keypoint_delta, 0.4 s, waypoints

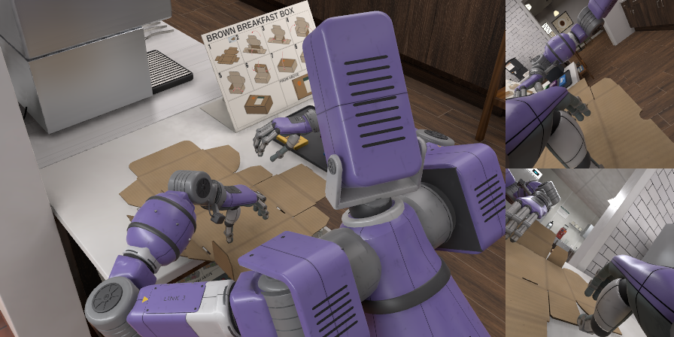R 27 877 1218, -59 79 -17, -76 -61 -23, 31, tips 15 26 124, 21 71 125, 4 74 125, -12 75 122. L -28 886 948, 11 99 9, -76 14 -63, 88, tips 15 5 124, 21 -98 125, 4 -98 125, -13 -98 122. Base. Camera 1783, -1 60 80, 100 2 0

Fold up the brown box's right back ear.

R497508500506506501493495498t500493501i500503501m500501501r500500500 L500512500497501497504500503i500501500m500500500r500500500 B500500500
